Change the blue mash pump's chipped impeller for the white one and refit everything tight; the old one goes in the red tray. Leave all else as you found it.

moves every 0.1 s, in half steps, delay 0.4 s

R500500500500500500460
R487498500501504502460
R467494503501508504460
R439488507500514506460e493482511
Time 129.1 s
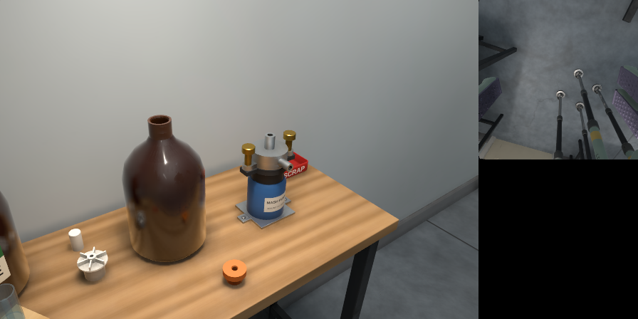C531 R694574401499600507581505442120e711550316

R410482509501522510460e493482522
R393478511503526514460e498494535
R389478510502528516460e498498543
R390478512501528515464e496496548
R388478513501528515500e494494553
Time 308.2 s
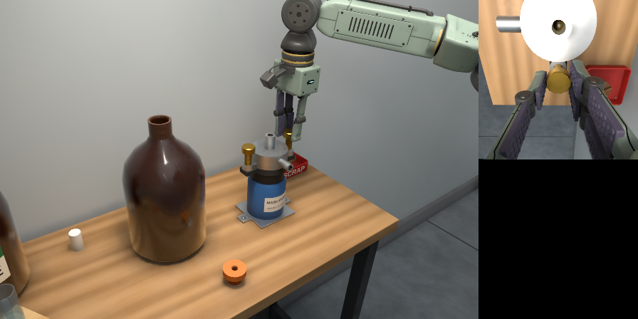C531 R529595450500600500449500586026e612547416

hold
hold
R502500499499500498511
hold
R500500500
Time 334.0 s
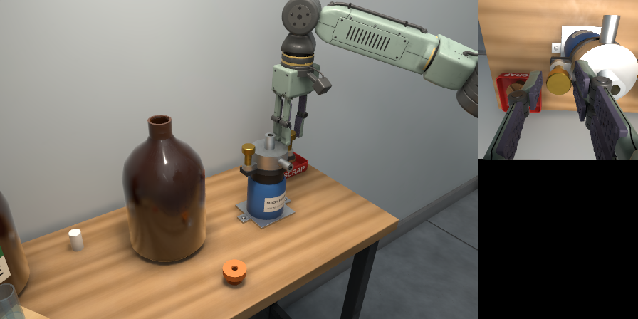C531 R529596450500600500427500432037e611558420

R502500499500390500500e503488497
R502498499500388500500
R500500500500386500500e498516505
R498502501500388500500e501492497
R500500500500388500500e501486496
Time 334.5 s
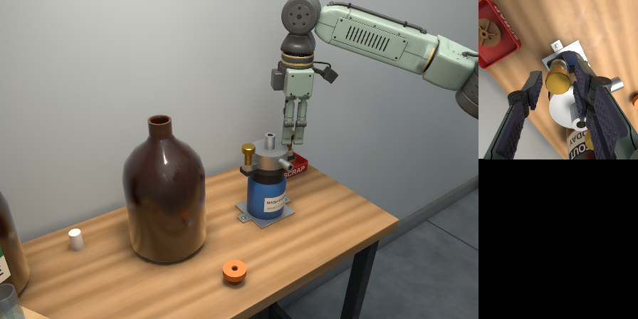C531 R529596450500600500522500402037e611557419

R500498500500388500500
R500500500500390500500e499516504
R500500500500386500500e501490497
R500500500500390500500e503488497
R500498500500392500500e500502500
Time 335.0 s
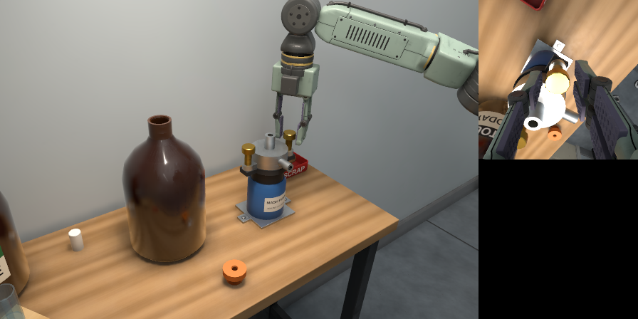C531 R529596450500600500592500461037e611557419

R500500500498404501500
R500500500500440500500
R500500500
hold
R500500500500500500463
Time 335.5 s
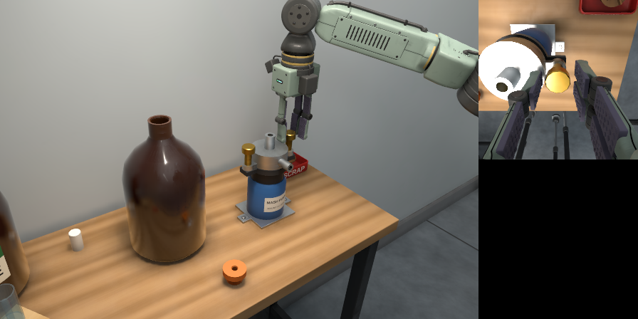C531 R529596450500600500575500566037e611557419

hold
R500500500
hold
hold
hold
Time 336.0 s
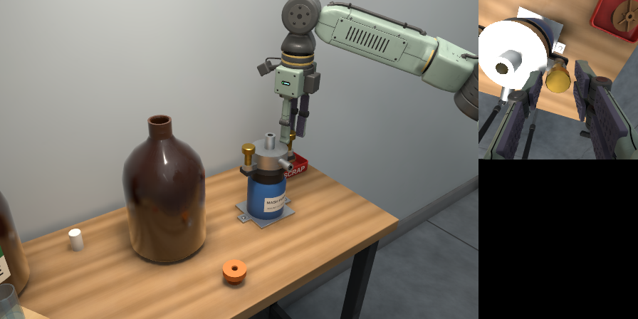C531 R530596450500600500555500583037e611559420

hold
hold
R500500500500508500500
R500500500500546500500e503488497
R500500500500588500500
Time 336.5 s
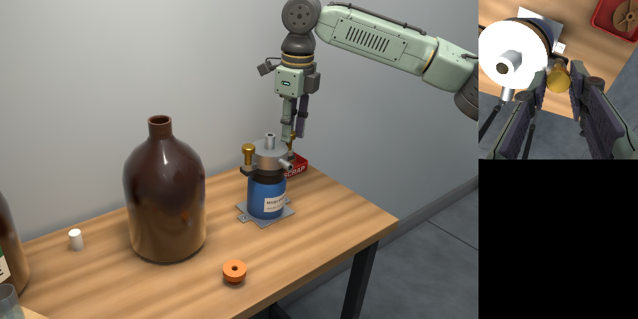C531 R529596450500600500555500583027e611559420

R501500502500610500500e504482494
R501500502500612500500e504478492
R501500502500614500500
R501500502500612500500e504478492
R503500501500614500500
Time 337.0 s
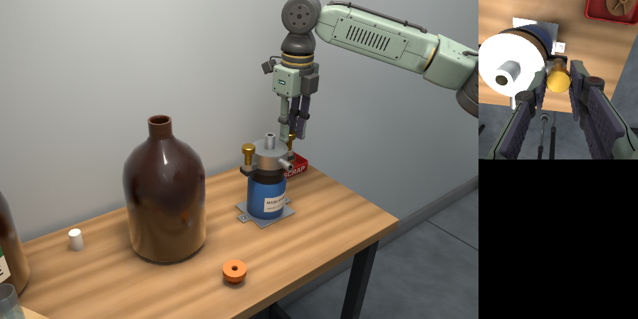C531 R529596450500600500579500561026e611558419

R503500501500612500500e503476490
R503500501500612500500
R503502501500614500500e502474489
R504502501500614500500
R504502501499614498500e502498499
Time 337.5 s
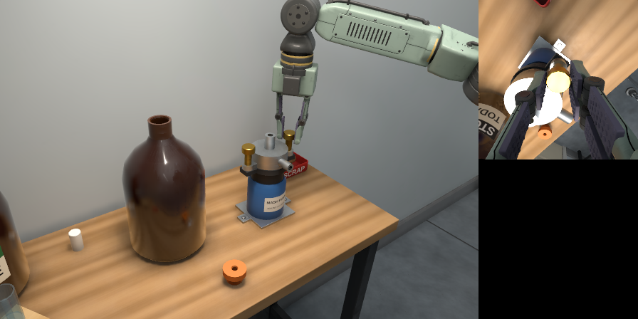C531 R529596450500600500593500462026e612552418

R504502501499612498500
R504502499499612498500e501504502
R504502499499614498500
R504502499499614498500
R504502499499610498500e501506502
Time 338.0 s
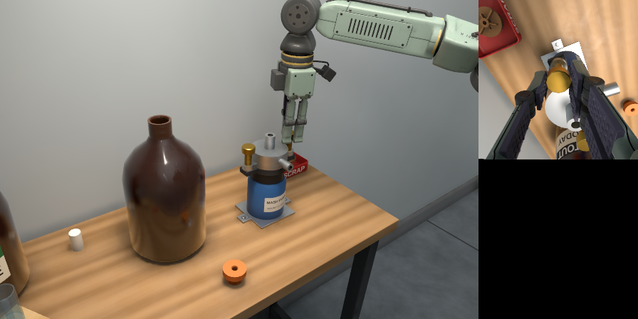C531 R529596450499600500514500401026e612548416

R504502499499612498500
R503502497499612498500
R503502497497614499500e501504502
R503502497497614499500
R501502497498612501500e501504502
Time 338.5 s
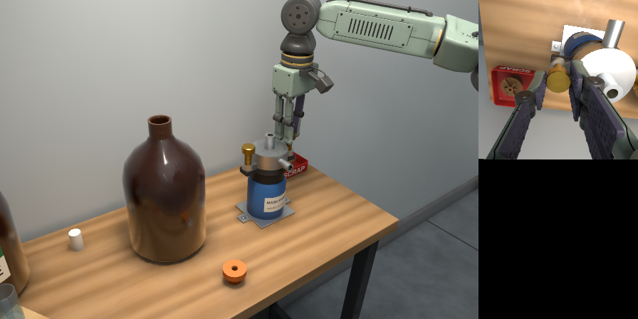C531 R529596450499600500428500430026e612548416

R501502497500612500500e501504502
R501502497500612500500
R501502497500612500500e501504502
R499502498500612500500
R499502498500608500500
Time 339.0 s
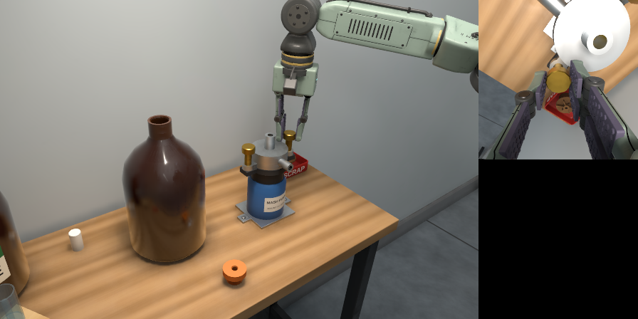C531 R529596450500600500407500536026e612547416

R500502500500594500500
R500502500500560500500
R502502499500526500500
hold
hold
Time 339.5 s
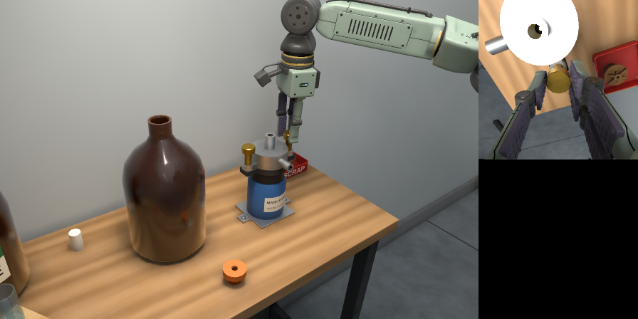C531 R529596450500600500482500598026e612547416

R502502499499502498518
hold
hold
hold
hold
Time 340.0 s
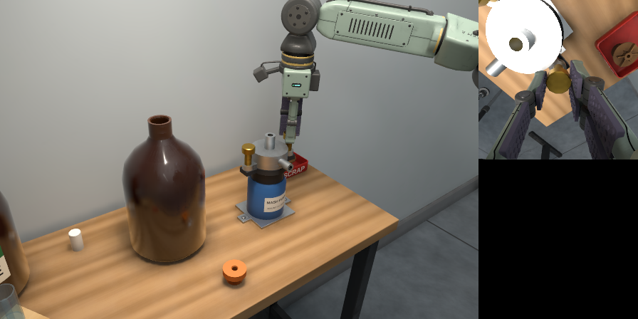C531 R529596450500600500507500600026e612546415

hold
R498498501
R500486500
R500474500501500502500
R501458497503496503500e504476488
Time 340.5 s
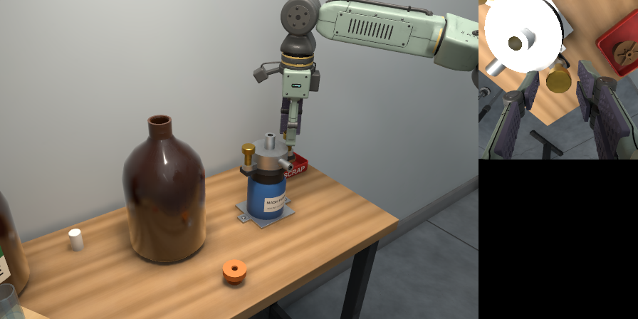C531 R530597450501600500508500600044e612546415

R504448494506490504500e514474485
R510450488513482508500e532488489
R515462482519476510536e551508494
R519472476519472512500
R522476471521470512500
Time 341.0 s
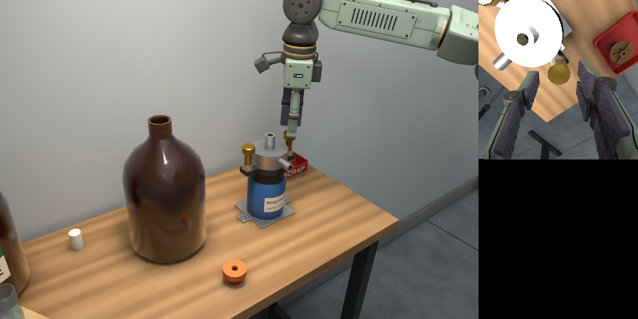C531 R530591450500600501507499600044e612543414

R523482470522470509500e562524490
R523484470524472508500e558538496
R525486470524472508500e560530489
R525486468524472508500e559516481
R524488466525472506500
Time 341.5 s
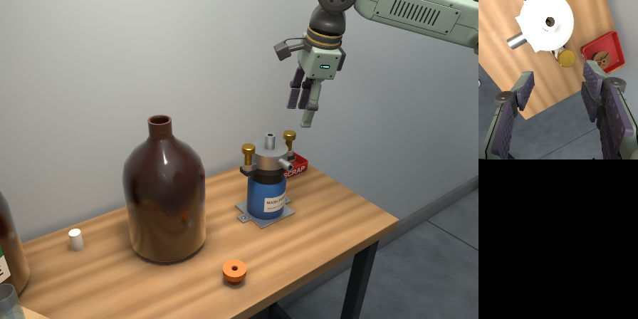C531 R534581444487598518483480597060e626543411

R525488468527474503500
R523488470525476504500
R520490472522478503500
R516494479517484500500
R510496488511490500500
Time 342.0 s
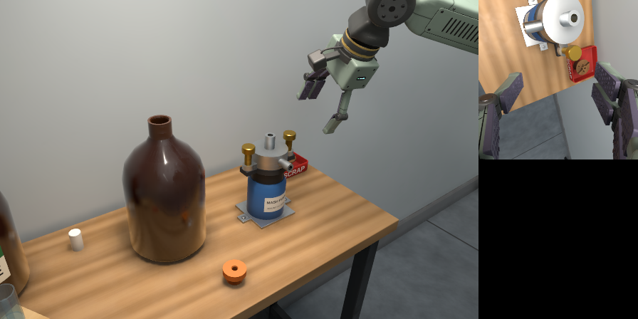C531 R541577435473590536462456581080e642549407

R504498494504494501500
hold
R500500500500500500500
hold
hold
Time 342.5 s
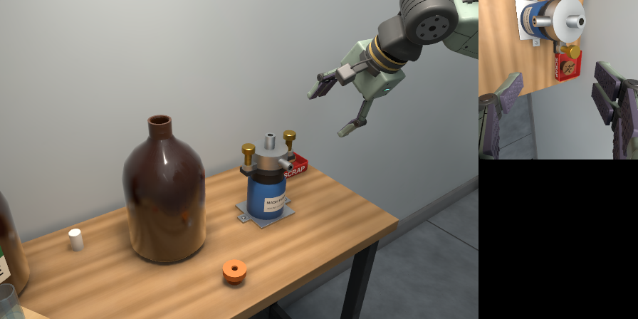C531 R545575429465582545451443566080e652554402

hold
hold
hold
hold
hold
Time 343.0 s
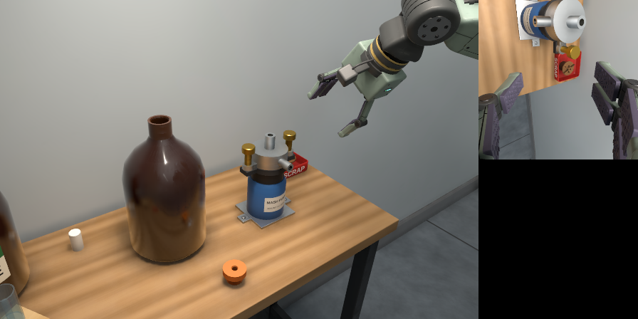C531 R545575429465582546451443566080e652554402

hold
hold
hold
hold
hold
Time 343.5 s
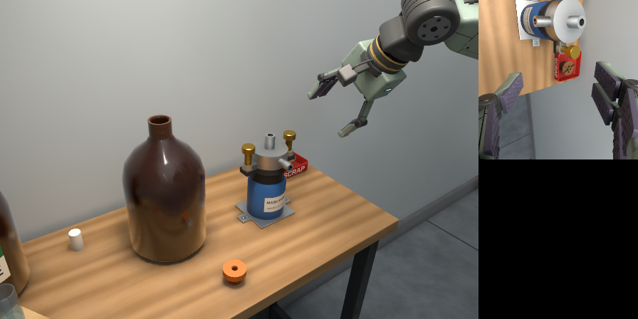C531 R545575429465582545451443566080e652554402

done
